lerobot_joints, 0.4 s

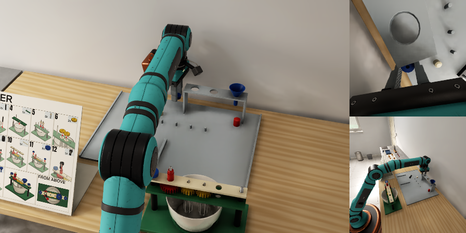R joints -8 31 63 0 86 -78, 949 126 909, 0 0 -100, -100 7 0, 29. Base. Camera -219 -282 1801, 74 26 -62, 33 -94 0
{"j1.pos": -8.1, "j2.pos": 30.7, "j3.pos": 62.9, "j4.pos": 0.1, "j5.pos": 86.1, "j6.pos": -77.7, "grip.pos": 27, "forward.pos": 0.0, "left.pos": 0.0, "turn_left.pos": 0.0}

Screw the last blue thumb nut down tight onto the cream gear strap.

{"j1.pos": -7.3, "j2.pos": 29.0, "j3.pos": 55.0, "j4.pos": 0.0, "j5.pos": 95.8, "j6.pos": -78.7, "grip.pos": 22, "forward.pos": 0.0, "left.pos": 0.2, "turn_left.pos": 0.0}
